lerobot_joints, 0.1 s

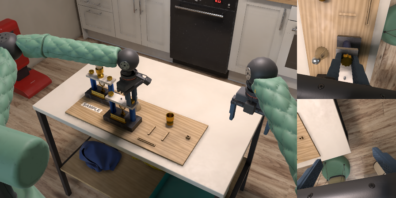R joints 123 58 -101 103 -70 102 -135, 719 -366 273, 0 0 -100, 0 -100 0, 110. L joints 117 42 -104 112 109 -86 -27, 692 130 152, 0 0 -100, -100 7 0, 23. Torso joints 455. Camera -62 -562 1013, 60 48 -64, 60 -80 -3
{"right_j1.pos": 122.7, "right_j2.pos": 58.2, "right_j3.pos": -101.4, "right_j4.pos": 102.7, "right_j5.pos": -70.0, "right_j6.pos": 102.2, "right_j7.pos": -135.1, "right_grip.pos": 100, "left_j1.pos": 116.5, "left_j2.pos": 42.1, "left_j3.pos": -104.5, "left_j4.pos": 112.4, "left_j5.pos": 108.9, "left_j6.pos": -85.9, "left_j7.pos": -26.9, "left_grip.pos": 21, "t1.pos": 455.0}

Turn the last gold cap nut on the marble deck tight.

{"right_j1.pos": 122.7, "right_j2.pos": 58.2, "right_j3.pos": -101.4, "right_j4.pos": 102.6, "right_j5.pos": -70.0, "right_j6.pos": 102.2, "right_j7.pos": -135.1, "right_grip.pos": 100, "left_j1.pos": 114.6, "left_j2.pos": 42.4, "left_j3.pos": -102.0, "left_j4.pos": 112.2, "left_j5.pos": 108.1, "left_j6.pos": -87.6, "left_j7.pos": -52.5, "left_grip.pos": 14, "t1.pos": 454.2}
